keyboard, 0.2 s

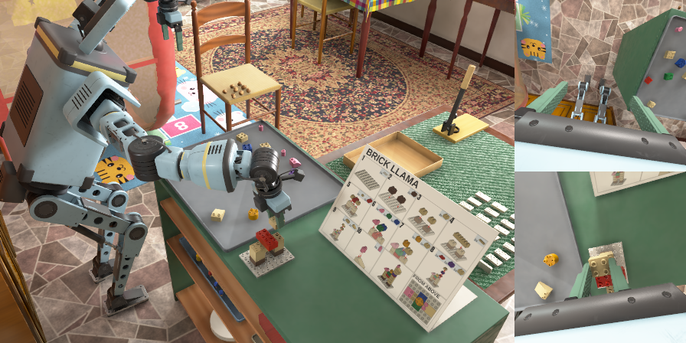R 51 915 946, 16 98 11, 56 0 -83, 30. L -315 719 1689, 0 100 0, 54 0 -84, 110. Base. Camera 1036, 0 62 78, 100 0 0

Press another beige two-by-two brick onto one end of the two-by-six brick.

R> d2 f15 s10 x30
